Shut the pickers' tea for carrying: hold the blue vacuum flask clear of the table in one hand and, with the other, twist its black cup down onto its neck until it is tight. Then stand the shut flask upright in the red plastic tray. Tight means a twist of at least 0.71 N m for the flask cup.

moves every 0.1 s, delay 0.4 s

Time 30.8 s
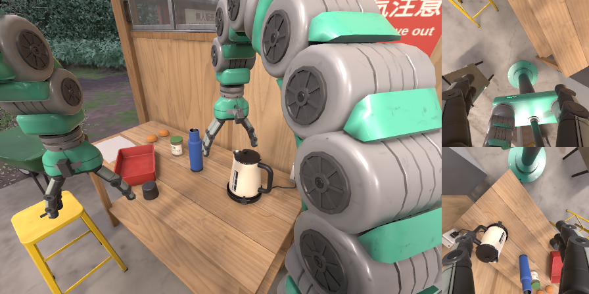C531 R508569368500600500404500473126t500425646i512574647m488574647e527499308 L431578323500600500596500527126t500575645i512426647m488426647e437501261

hold
R497502502500499500500t500506500i500494500m500494500
R491505505500498500500t500512500i500489500m500489500
R480511512500495500500t500511500i500489500m500489500
R467518519500492500500t500509499i500491499m500491499
R460523523500490500500t500500501i500499500m500499500
R459526524500490500500t500508502i500493501m500493501
R459526524501490501500t500499500i500498500m500498500
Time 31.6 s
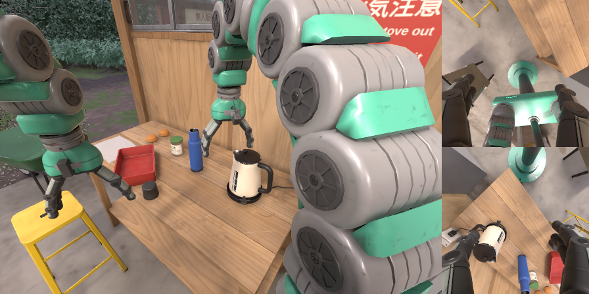C531 R504572371500600500405500470111t500435646i512563647m488563647e524500312 L431578323500600500596500527126t500575645i512426647m488426647e437501261

R459527524501490501500t500501499
R460528524501490500500t500500499i500499500m500499500
R460527523501489501500t500511501i500492501m500492501
R460529523500489501500t500501500i500501500m500501500
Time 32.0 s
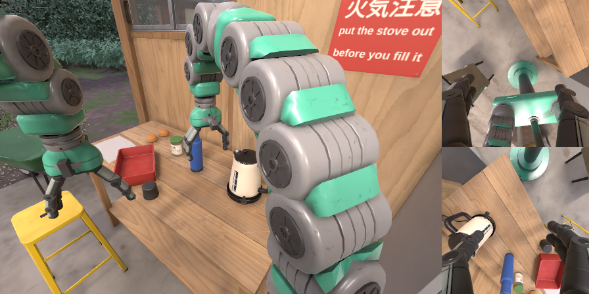C531 R486582381500600499410500456099t500441647i512557647m488557647e512506324 L431578323499600500596501527126t500575645i512426647m488426647e437501261

R461529523501490501500t500499499i500502499m500502499
R461531523501490501500
R461530523501489501500
R462533523501489500500
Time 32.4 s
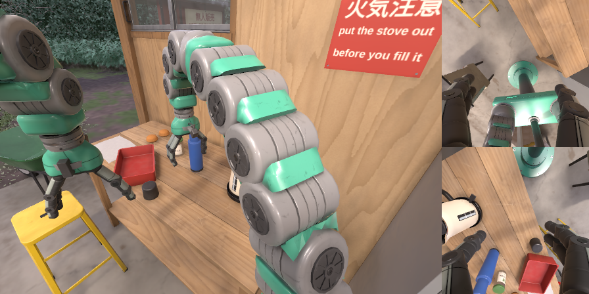C531 R469594391501600499418500442091t500445647i512554648m488554648e499515337 L431578323499600500596501527126t500575645i512426647m488426647e437501261

R463532522501489501500
R463533522501489501500
R464534521501489501500
R464535521501488501500
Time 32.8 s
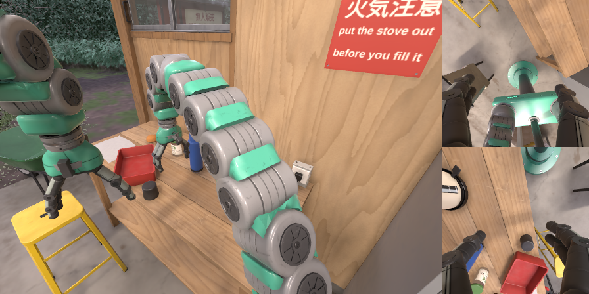C531 R453607400501600499428500430099t500441646i512558646m488558646e486527349 L431578323499600500596501527126t500575645i512426647m488426647e437501261

R465536521500489500500
R465535521501490501500
R466538521501491501500
R471534518501493501500
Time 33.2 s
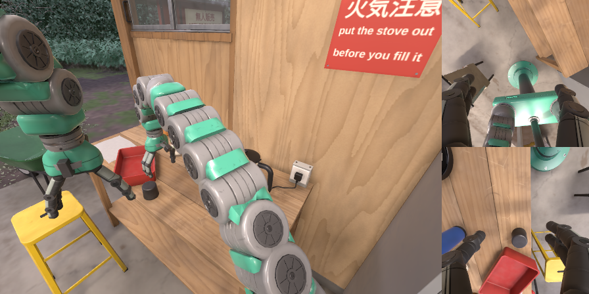C531 R437622409501600499441500419099t500441645i512558646m488558646e474542360 L431578323499600500596501527126t500575645i512426647m488426647e437501261

R476528515e479540514
R483520511
R489515506
R495506503
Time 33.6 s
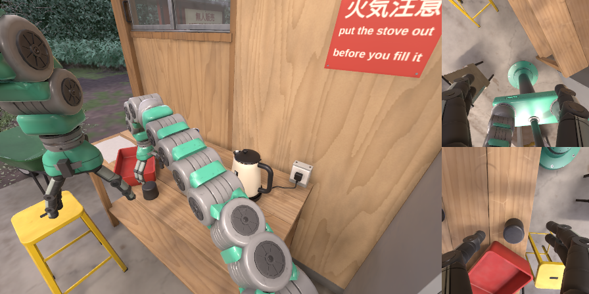C531 R423636418501600499452500412099t500441645i512558646m488558646e462563370 L431578323499600500596501527126t500575645i512426647m488426647e437501261

hold
R500500500500500500500
R500500500
Rt500502500i500499500m500499500
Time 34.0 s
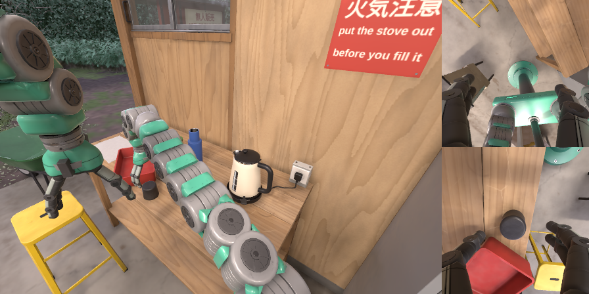C531 R417643421500600500452500412099t500441645i512558646m488558646e457573373 L431578323500600500596500527126t500575645i512426647m488426647e437501261

R499505502t500506500i500494500m500494500
R497512503
R495523505i500494500m500494500
R494533507i500494500m500494500
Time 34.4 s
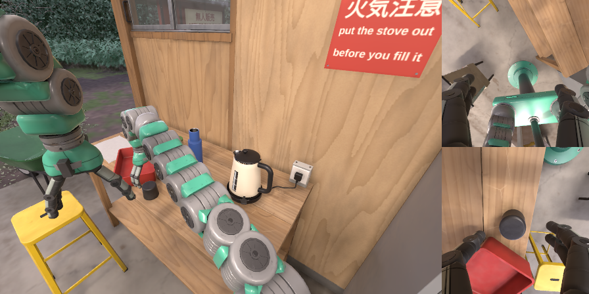C531 R417643421500600500452500412099t500441645i512558646m488558646e457573373 L431578323500600500596500527126t500575645i512426647m488426647e437501261

R495536507t500501500i500494500m500494500
R496534505t500502500i500494500m500494500
R497526503t500503500i500494500m500494500
R498516502t500504500i500494500m500494500
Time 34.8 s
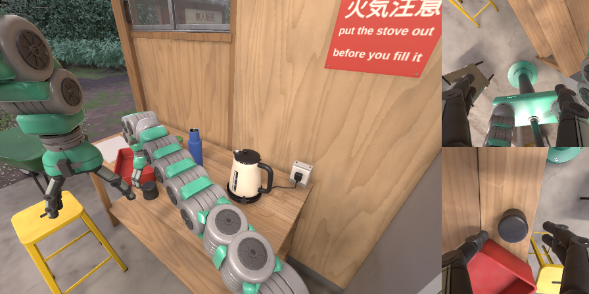C531 R416652423500600500452500412087t500447645i512551646m488551646e456581375 L431578323500600500596500527126t500575645i512426647m488426647e437501261

R499507501t500504500i500495500m500495500
R500502500t500504500i500495500m500495500
Rt500504500i500495500m500495500
Rt500504500i500495500m500495500
